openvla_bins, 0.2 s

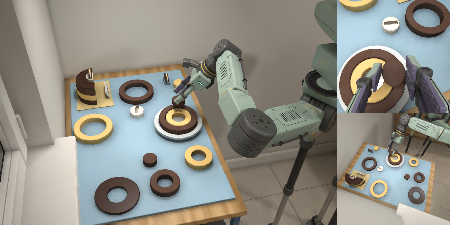R 40 -61 1321, -59 53 61, 18 -65 74, 39. Base. Camera 943, 0 -75 -66

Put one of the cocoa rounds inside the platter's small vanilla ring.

127 146 115 129 121 122 78 128 128 128
